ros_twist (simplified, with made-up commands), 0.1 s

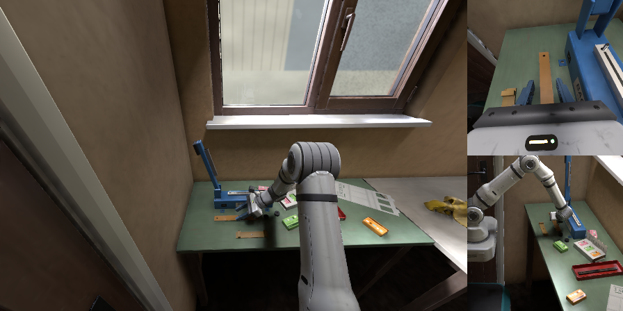R 529 219 40, -14 77 -62, 98 18 0, 44. Camera 13 164 688, 85 13 -51, 15 -99 0

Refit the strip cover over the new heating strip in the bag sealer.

twist: {linear: {x: 0.002, y: 0.000, z: -0.033}, angular: {x: 0.00, y: 0.00, z: 0.00}}
gripper: {position: 0.041}
